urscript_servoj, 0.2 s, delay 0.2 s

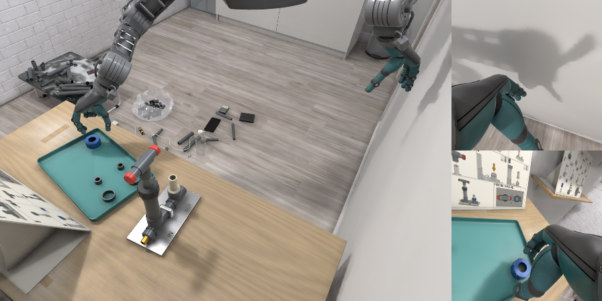R joints -37 34 37 114 12 -91 90, 244 -646 86, 6 3 -100, -23 -97 -4, 60, tips 15 9 124, 23 84 125, 6 84 125, -10 40 66. L joints 114 16 -119 85 98 -100 145, 556 128 316, -3 -6 -100, -8 -100 6, 96, tips 15 12 123, 21 -106 124, 4 -106 125, -13 -107 122. Torso joints 384. Base. Camera 1078 -514 766, -66 25 -71, 31 95 5
servoj([-0.6509, 0.5943, 0.6484, 1.9976, 0.2030, -1.5920, 1.5641]) # right
rq_move(97) # right
set_thumb([0.015, 0.009, 0.124]) # right
set_index([0.023, 0.084, 0.125]) # right
set_middle([0.006, 0.084, 0.125]) # right
set_ring([-0.010, 0.040, 0.066]) # right
servoj([1.9837, 0.2802, -2.0720, 1.4770, 1.7026, -1.7534, 2.5297]) # left
rq_move(0) # left
set_thumb([0.015, 0.012, 0.123]) # left
set_index([0.021, -0.106, 0.124]) # left
set_middle([0.004, -0.106, 0.125]) # left
set_ring([-0.013, -0.107, 0.122]) # left
set_torso([0.384])
set_base([0.000, 0.000, 0.0000])

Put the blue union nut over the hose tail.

servoj([-0.6882, 0.5946, 0.6518, 1.9258, 0.1710, -1.5713, 1.5630]) # right
rq_move(95) # right
set_index([0.023, 0.083, 0.125]) # right
set_base([0.000, 0.000, -0.0002])
